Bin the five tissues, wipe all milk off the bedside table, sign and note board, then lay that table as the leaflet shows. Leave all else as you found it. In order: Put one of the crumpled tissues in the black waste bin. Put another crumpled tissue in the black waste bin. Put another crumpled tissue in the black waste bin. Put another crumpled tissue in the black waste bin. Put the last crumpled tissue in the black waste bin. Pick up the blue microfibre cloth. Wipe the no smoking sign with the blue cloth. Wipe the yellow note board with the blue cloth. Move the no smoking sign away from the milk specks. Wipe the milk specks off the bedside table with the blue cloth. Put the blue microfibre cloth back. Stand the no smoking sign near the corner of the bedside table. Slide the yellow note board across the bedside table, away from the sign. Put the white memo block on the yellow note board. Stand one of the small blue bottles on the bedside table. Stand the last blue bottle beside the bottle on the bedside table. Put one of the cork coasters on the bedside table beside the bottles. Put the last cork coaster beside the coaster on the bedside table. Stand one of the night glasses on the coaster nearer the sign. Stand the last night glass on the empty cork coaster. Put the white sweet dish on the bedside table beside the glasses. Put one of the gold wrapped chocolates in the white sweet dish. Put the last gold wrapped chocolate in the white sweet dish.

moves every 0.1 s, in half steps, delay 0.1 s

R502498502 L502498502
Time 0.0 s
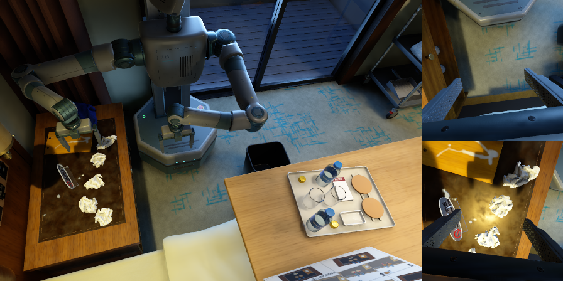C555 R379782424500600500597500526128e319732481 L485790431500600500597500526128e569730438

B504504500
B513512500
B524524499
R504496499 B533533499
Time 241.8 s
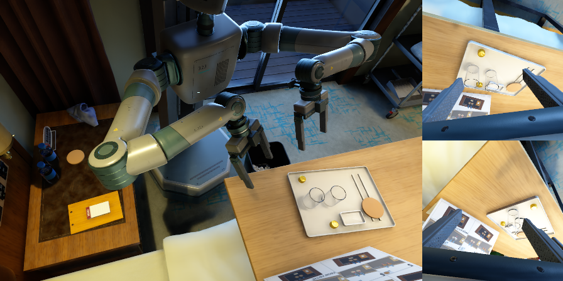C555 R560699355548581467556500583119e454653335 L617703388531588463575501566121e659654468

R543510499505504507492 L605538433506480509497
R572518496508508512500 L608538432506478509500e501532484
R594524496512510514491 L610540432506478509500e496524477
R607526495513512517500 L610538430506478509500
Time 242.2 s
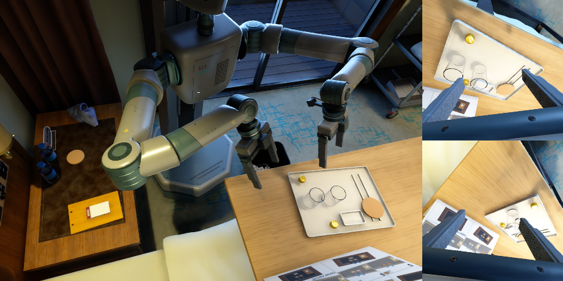C555 R570702354543585469559499580102e467653334 L635709375530591472566501575118e659659466

R613528494513512517491 L610536432506480509496
R615528494513512517500 L606536429505480509500
R615528494511510516495 L606536429505480507500
R615528494512510514500 L606538429505480507500
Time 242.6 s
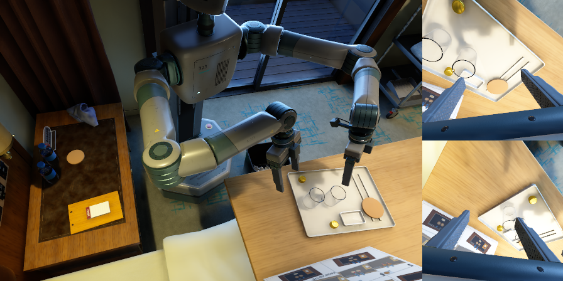C555 R590707352531592475565499576088e490654338 L654716363527594480556501583114e657664458

R613526494510510514500e626512547 L604536431505482507500
R605526494510510512500e621510552 L599534434505484507500
R596522495508510512500 L590530439503486505500
R580518496507508507500 L577524447502488502500
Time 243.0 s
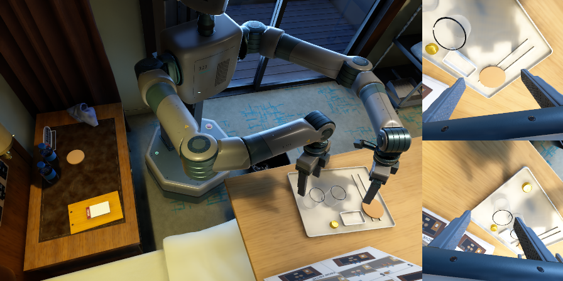C555 R609712350521596480570500572088e511655346 L671723351524596487548501588114e649667444

R563512497505506505500 L560518458502490502500
R541506497 L537510472
L517502485500496498500
hold
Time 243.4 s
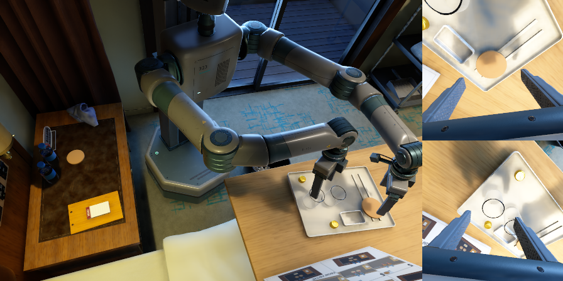C555 R618714349518597482572500570088e520656351 L680726345522597489544500590114e642668435

hold
R498498502500500500500
hold
hold
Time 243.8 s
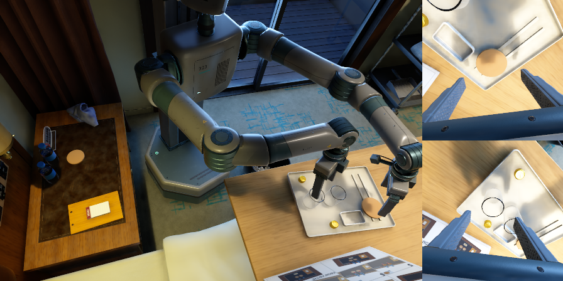C555 R618714349518597482571500570088e521657351 L680726344524597489543500590114e640668434

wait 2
R496498499 L495498503
L493498503
R496498499
R496498499
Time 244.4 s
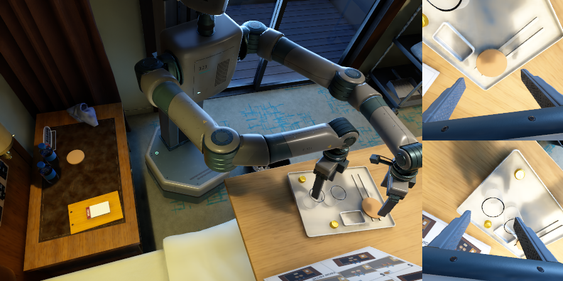C555 R618714349518597482572500570088e521657351 L680726344524597489543500590114e641669434

L495496503
hold
hold
R500518500500500500497 L500516502500500500497
R500542498500500500493 L502534500500500500492
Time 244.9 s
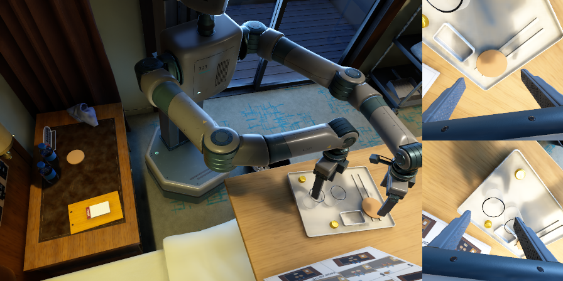C555 R618714349518597482572500570086e521657351 L679726344524597489543500590111e641669434

R503568496 L506556499
R505580495 L507566497e489532484
R505578495 L506564499
R505566497 L504554499
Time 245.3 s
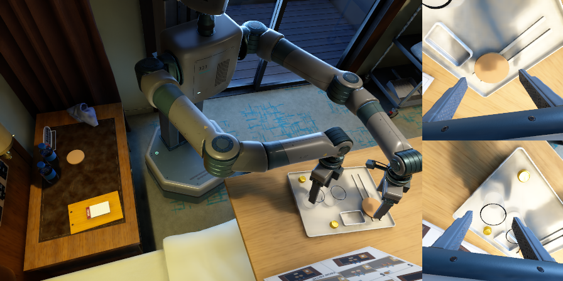C555 R619725348518597482572500570081e522663350 L681736344523597489543500590106e640673433

R503554496e508530501 L502544500
R503544496 L502536500
R500528498 L500522502
hold
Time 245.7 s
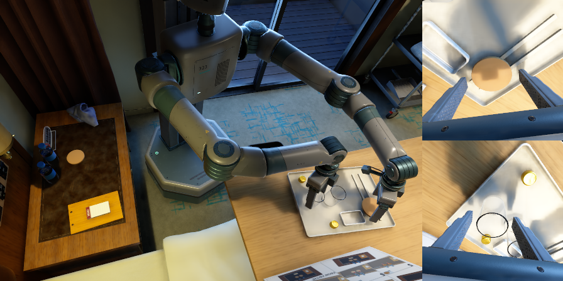C555 R620736347518597482572500570081e523669350 L682744344524597489543500590106e640678433

hold
R498498500498500500467 L498498502500500502471
hold
L496498501
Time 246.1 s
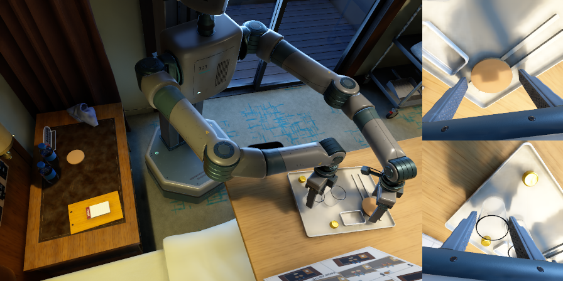C555 R620736347518597481571501570056e523669350 L682745343523597489543500590082e639678432

hold
hold
R498498502500500498492 L498498502498500498494
hold
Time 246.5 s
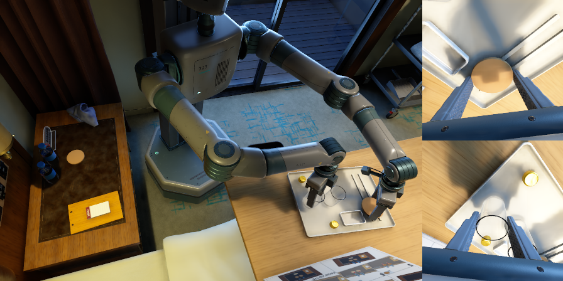C555 R620736347518597481571500570056e523669350 L682745343523597489543500590082e639678432

hold
L497498504500500500500
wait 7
R498472500 L497474504
R498442500 L497448504
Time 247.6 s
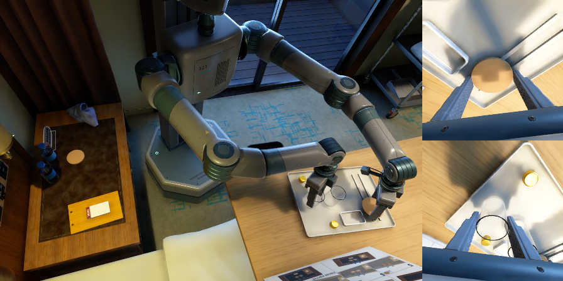C555 R620736347518596481571500570056e522669350 L682745343523597489543500590082e640678433

R498406500500500500500 L498412502
R491388503 L491394505
R477384506502504500500 L477390514500506500500
R454394510502510500500e471442493 L456402529500512500500
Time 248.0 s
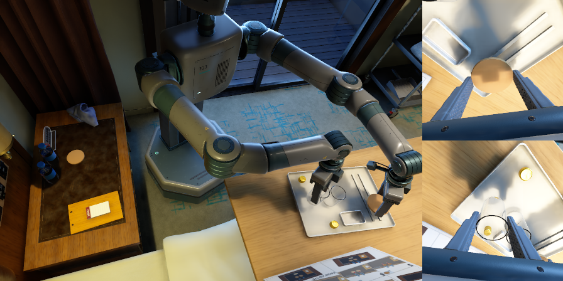C555 R619721347518597481571500570056e522660351 L682731344523597489543500590082e640670434

R424428517500516500500e449452477 L435432543500518500500e547468565
R402462523500520502500e433468466 L419464555500522500500e553482577
R384490526500524502500e424484460 L405490564502526502500
R371502528502528502500e416496457 L394502571502530502500
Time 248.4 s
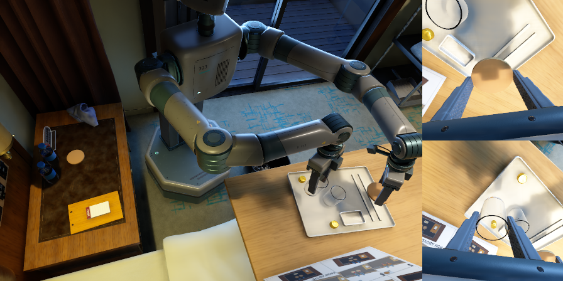C555 R607710351517596479578500563056e511653346 L672720351523596486553500585082e650665447

R363508530502530500500e412498458 L387506573502532502500
R358510532502530500500e409498462 L385508575502534502500
R358510532502530502500e412494468 L385508577502534502500
R358510534502530502500 L385508577502534502500
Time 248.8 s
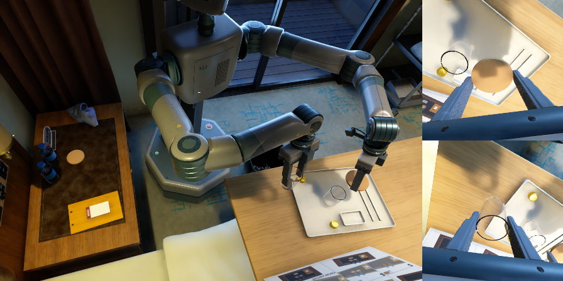C555 R584711356514596477587499549056e495652339 L654721363520596482568500573082e658666460

R358510534502532502500 L385508577502534502500
R358512534502532502500 L385508575502534502500
R360510532502530502500 L383508575502532502500
R365510531502528502500 L385508575502532502500e510502526
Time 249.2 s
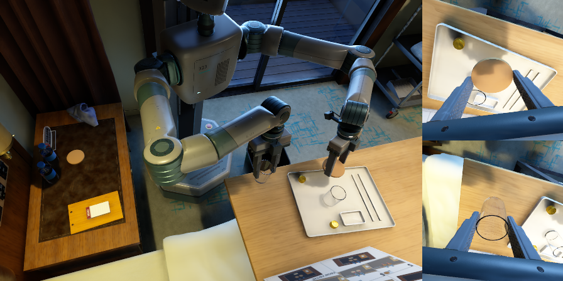C555 R561713362509596475595499532056e480651336 L635722377516596478581500559082e662667468

R381508528502526502500 L385510577502534500500
R404508524500522502500 L385510577502534500500
R438504517 L385510575502534502500
R468502509 L392510572502532502500
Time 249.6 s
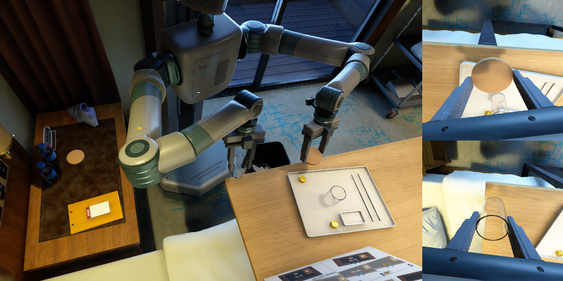C555 R542714367505597474598500518056e469650335 L616723390512596476591500542082e663667471

R489500504502502500500 L405508564502528502500
L424506552502522502500
L447504533502514502500
R498498502 L471502517
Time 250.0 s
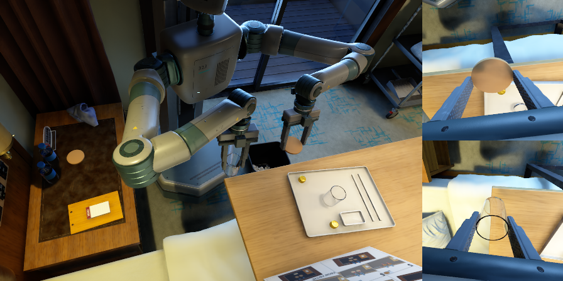C555 R539715368504597475599500517056e468650335 L601725401507596474596500527082e662668470

L488500508
hold
hold
hold
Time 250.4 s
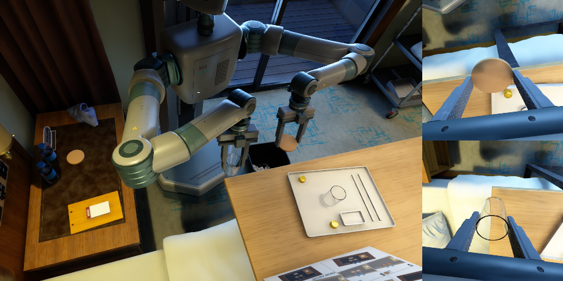C555 R539715368504597475599500517056e468651335 L599725402506597475597501525082e662668469

hold
R500498502
L500498500
hold
R500498502
L498500500
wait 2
B499500499
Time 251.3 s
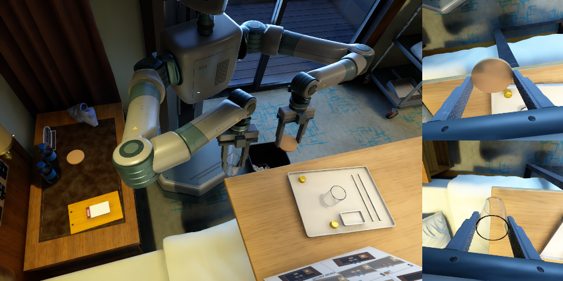C555 R540715368504597475599500517056e468651335 L599725402506597475597501525082e662668469

B493503490
B482507475
R497496506 B470513459
B461517446
